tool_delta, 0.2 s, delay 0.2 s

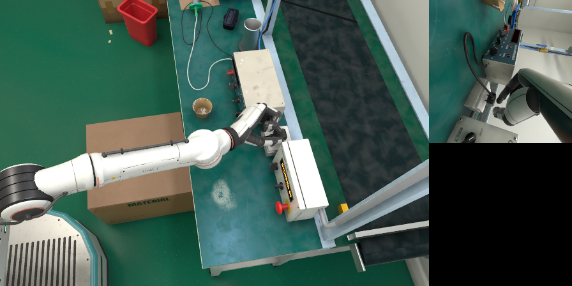R 232 903 471, 88 46 -7, 10 -4 99, 2, tips 21 50 177, 22 83 178, 9 62 105, -14 57 94, -30 55 84. Camera 1743, 3 90 44, 100 -4 0

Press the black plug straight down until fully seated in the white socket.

R509497505500500500499t500500500i500500501m500500500r500500500l500500500
